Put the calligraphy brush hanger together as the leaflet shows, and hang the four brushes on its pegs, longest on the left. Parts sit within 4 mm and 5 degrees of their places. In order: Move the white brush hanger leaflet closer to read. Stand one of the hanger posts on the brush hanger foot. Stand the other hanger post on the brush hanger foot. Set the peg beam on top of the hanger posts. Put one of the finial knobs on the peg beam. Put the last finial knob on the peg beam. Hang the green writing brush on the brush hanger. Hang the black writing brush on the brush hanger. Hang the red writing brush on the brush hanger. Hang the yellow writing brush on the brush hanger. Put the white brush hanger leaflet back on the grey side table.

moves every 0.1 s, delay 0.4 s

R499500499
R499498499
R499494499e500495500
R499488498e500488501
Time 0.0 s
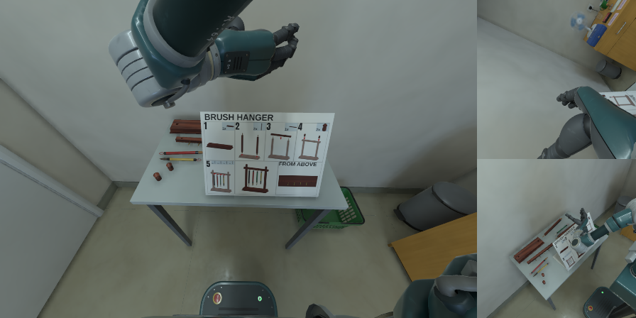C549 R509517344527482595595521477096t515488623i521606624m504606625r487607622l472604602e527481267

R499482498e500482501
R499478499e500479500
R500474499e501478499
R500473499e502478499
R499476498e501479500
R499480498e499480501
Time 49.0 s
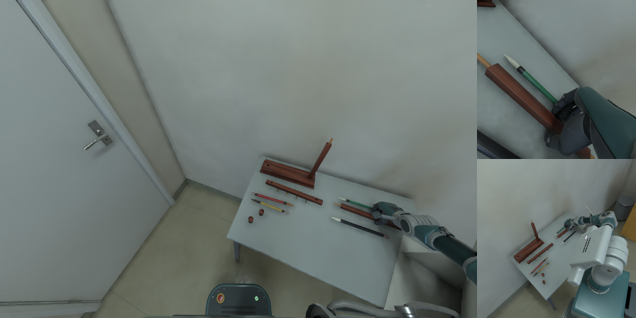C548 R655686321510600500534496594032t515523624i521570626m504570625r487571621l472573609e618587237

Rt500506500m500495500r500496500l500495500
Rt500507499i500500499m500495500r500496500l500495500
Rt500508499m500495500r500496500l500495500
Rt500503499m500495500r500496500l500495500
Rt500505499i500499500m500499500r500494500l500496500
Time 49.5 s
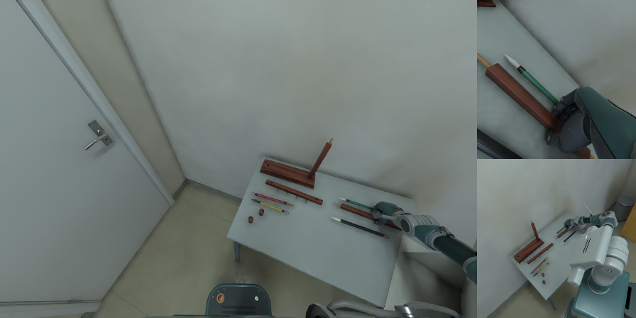C548 R655686321510600500534496594021t515526625i521561626m504562625r487564621l473565609e618587237

Rt500510498i500496500m500499499r500494500
Rt501515496i500494499m500498498
Rt501517496i500494498r501499500
Ri499493498m501496498r501498499l500499500
hold
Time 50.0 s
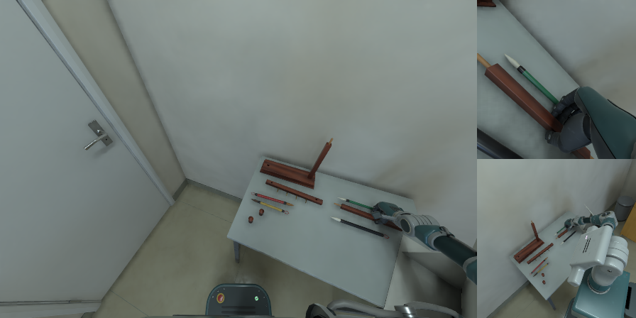C548 R655686321510600500534496594018t515527625i521561625m504558626r487558621l472557609e618587237

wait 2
R497493499501500501500
R496484500501500502500
R490474504501500505500
R480469507500501509500
R468469513499501511500
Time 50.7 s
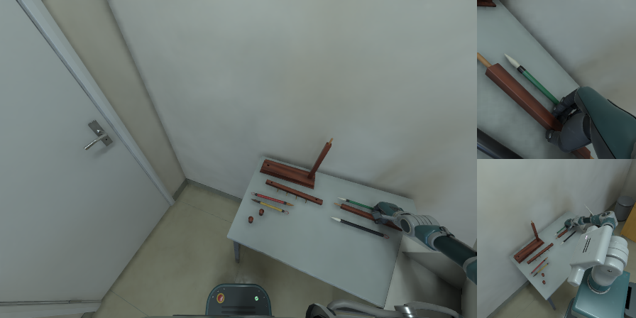C548 R655686321510600500534496594015t515529625i521560625m504558625r488557622l473556609e619586237

R458472517499500512500
R451477519499500513500
R449481518499500513500
R449483518501500513500
R448485517502499513500
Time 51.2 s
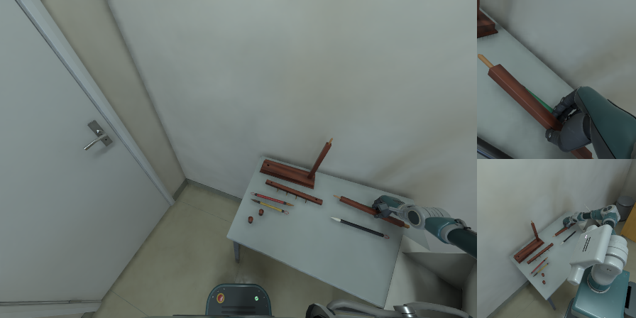C548 R645673325496600500535501594015t516529625i520560626m504558625r488556621l473556609e621575236

R448486516503498513500
R448487516504498513500
R448486517505499513500
R448486518506499514500
R448487518507499515500
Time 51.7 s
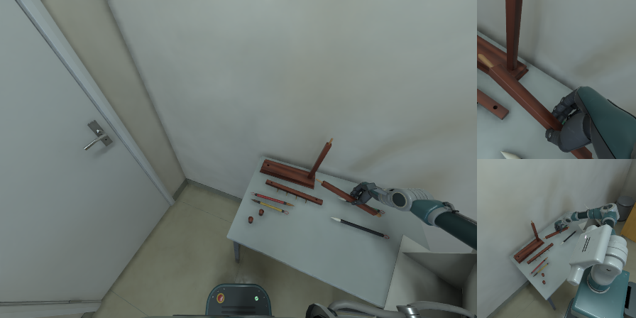C548 R618663335473596501532508594015t516529625i520560626m504558625r488556621l473556609e621576238

R449487519508499515500
R450487520509499515500e492522507
R451487522510499515500
R452486524511500516500
R454486525511500517500
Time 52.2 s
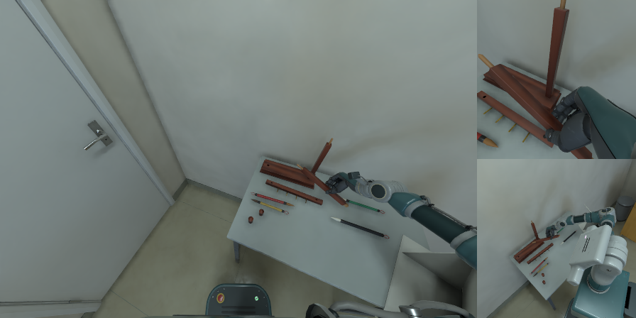C548 R591656345450586509528506596015t516529625i520560626m504558625r488556621l473556609e619585240

R457486528511501517500
R459487530511501517500
R462487533510502517500
R465488536510503517500
R469490539510503517500
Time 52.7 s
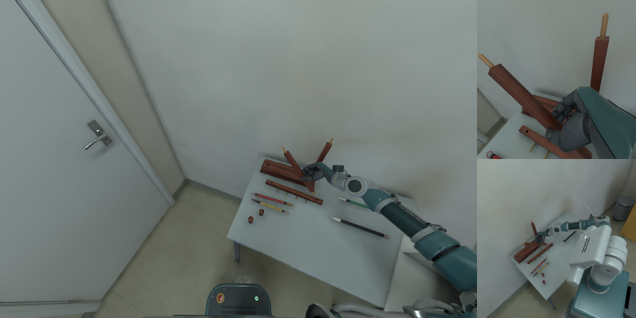C548 R566648358428565523527496596015t516529625i520560626m504558625r488556621l473556609e611601245

R473492541509504517500
R478496542507504516500
R484502539506504515500t499514496i500492497
R489509530505503513500
R494515519504502510500
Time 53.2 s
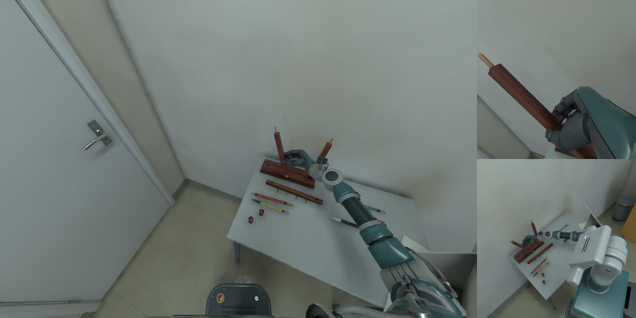C549 R548641378413535535533488594015t516529625i520560626m504558625r488556621l473556609e587623258

R497516508502501506500
R499513502501501503500
R499506499
hold
hold
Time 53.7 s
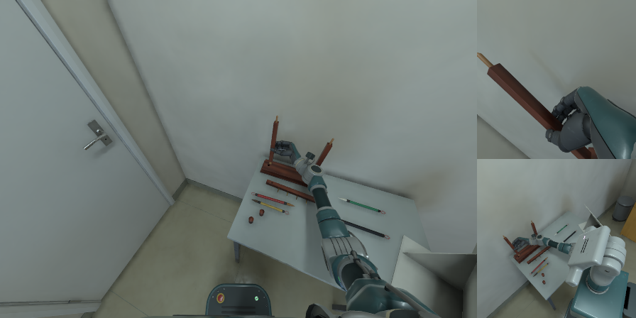C549 R542644394409510541540489591015t515529625i521560625m504558625r488556622l473556609e565628272

hold
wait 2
R500500499
R501500499
hold
hold
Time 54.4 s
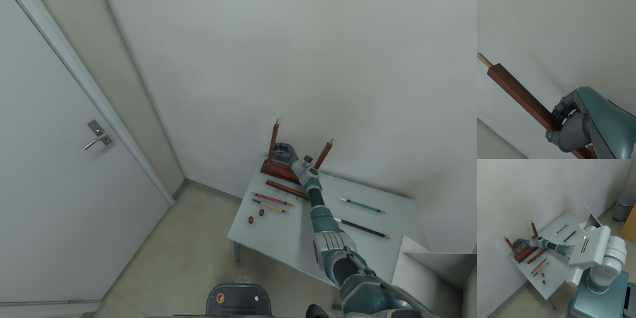C549 R542647395410509542541489591015t515529625i521560625m504558625r488556622l473556609e564628273

hold
R499500499501499501500
R499501499t500514496m499497499r500498499
R499502500501499501500
R499502499501499500500
R499503499501499500500
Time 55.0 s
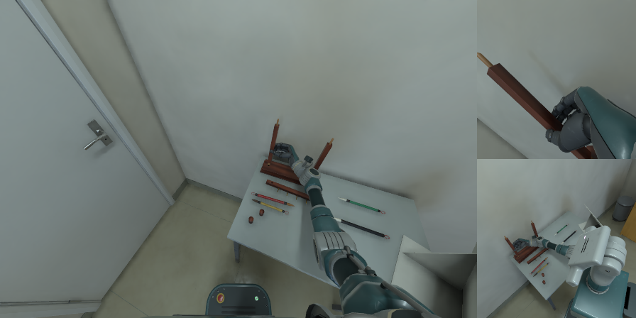C549 R543647395410509542541489591015t515529625i521560625m504558625r488556622l473556609e563627274

R499504499
R498505499
R499506498
hold
R499500499
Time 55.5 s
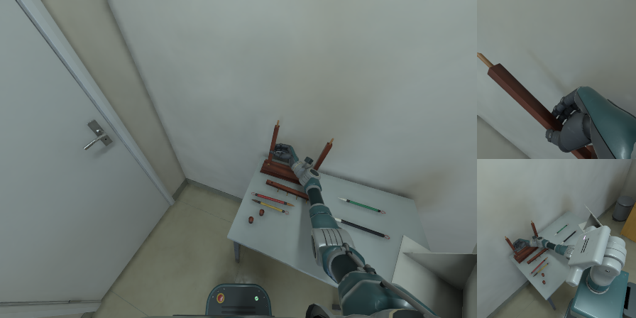C549 R543649395409507540539488591015t515529625i521560625m503559625r487556621l473556609e562626277

hold
hold
R500503499
R500508499
R499509498
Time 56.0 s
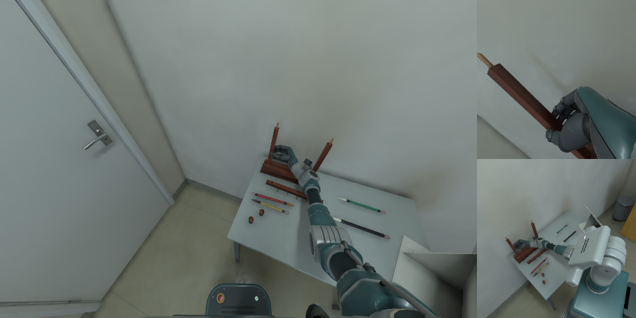C549 R542651395409507540539488591015t515529625i521560625m503559625r487557621l473556609e561626278

R498507498
hold
R499501499
hold
hold
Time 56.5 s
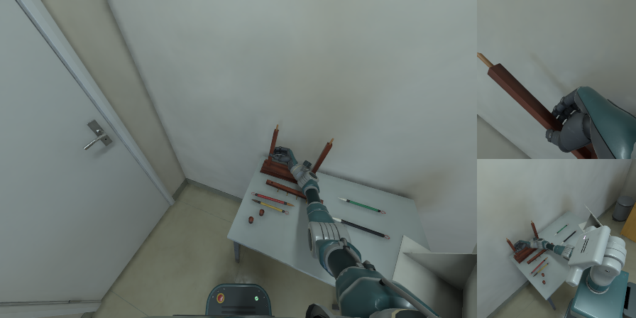C549 R542655395409507540539488591015t515529625i521560625m503559625r487556621l473556609e560625280

Rt499510497i500494498m501498499r500499500
Rt500503500i500498500m500499500
R499500498t500499500i500501500m500501500r500501500l500501500
Rt500499500i500501500l500502500
Rt499499500i500502500m500502500r500503500l500503500
Rt499498500i500503500m500503500r500503500l500503500
Rt499495500i500506500m500508500r500508500l500507500
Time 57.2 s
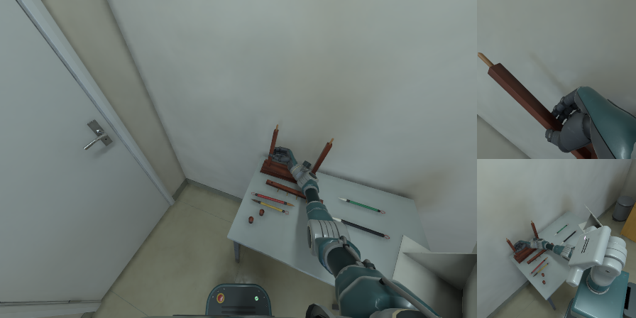C549 R543655395409507540539488591017t516528625i521561626m504559625r487557622l473556609e560624281

Rt500494500i500507500m500510500r500510500l498514500
Rt500497499i500506500r500510500l499512500
Rt500500499l500508500
hold
Rm501500500
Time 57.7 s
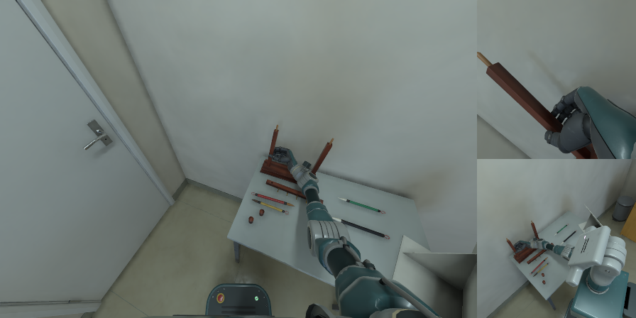C549 R543655395409507540539488591026t515524625i521566626m503565625r487563621l473562609e560624280

hold
hold
R506498495
R514497492
R518497490499500498500
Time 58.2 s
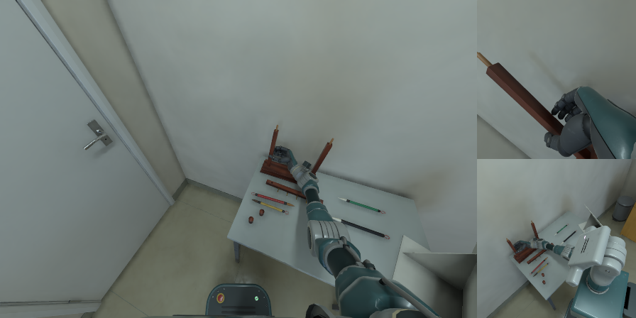C549 R543655395409507540539488591033t516523624i521570626m504571625r487571621l472572609e560624280

R517497489498500496500t500498501i500502500m500502500r500502500l500502500
R513499487496500491500
R509499485494500487500t500499500l500502500e526504474
R503501482492500484500e531500472
R500504480492499483500e533495475
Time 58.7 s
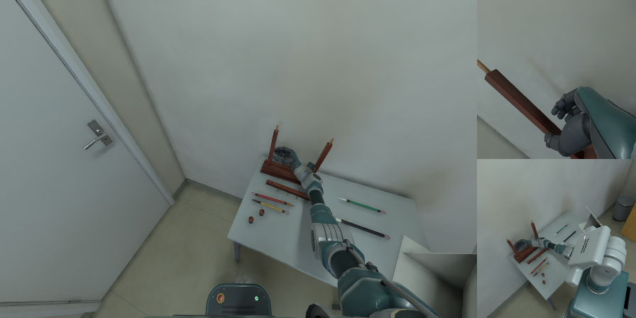C549 R549655392409509540539488591033t515523624i521570626m504571625r487571621l472573609e565626276

R498506480492498482500
R499508480492498482500
R501509479492498482500
R503511477492497482500
R506511476493497482500
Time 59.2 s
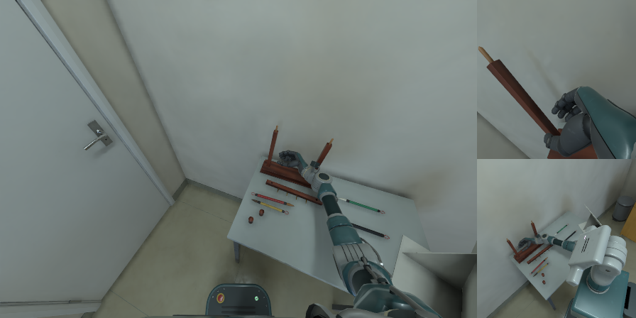C549 R552657384414536537536490593036t515522624i521572626m504572626r487573622l472575609e580625262

R508511476492498482500
R511510475492499482500
R514509475492501482500
R516508474493502482500
R516506476493504482500
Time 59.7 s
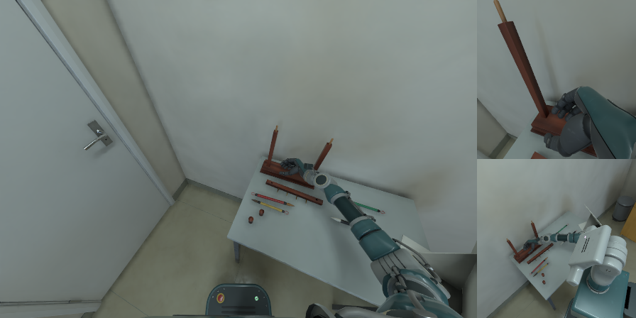C549 R554664373430567526529492596036t515522624i521572626m504572626r487573622l472575609e598613257

R516506479494506482500
R513506483495506483500
R509508488495505486500
R505511492496504489500
R502513496497503493500
